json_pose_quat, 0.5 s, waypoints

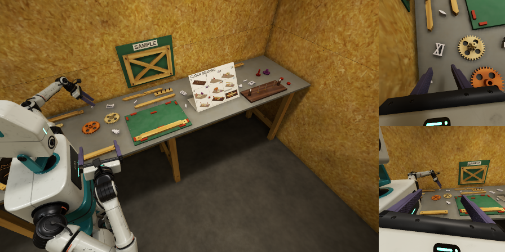R 271 14 387, -4 99 -16, 98 0 -21, 128. L 211 778 102, 45 1 -89, 1 -100 -1, 60. Base. Camera 437 -634 1063, 27 63 -73, 91 -42 -3
{"right": {"position": [0.271, 0.014, 0.387], "rotation": [0.513, -0.585, -0.489, -0.395], "gripper": 0.128}, "left": {"position": [0.211, 0.778, 0.102], "rotation": [0.005, -0.973, -0.006, -0.232], "gripper": 0.060}, "base": [0.000, 0.000, 0.000]}

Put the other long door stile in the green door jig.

{"right": {"position": [0.269, 0.015, 0.387], "rotation": [0.514, -0.583, -0.492, -0.393]}, "left": {"position": [0.210, 0.778, 0.103], "rotation": [0.007, -0.974, -0.005, -0.227]}, "base": [-0.088, 0.000, 0.000]}
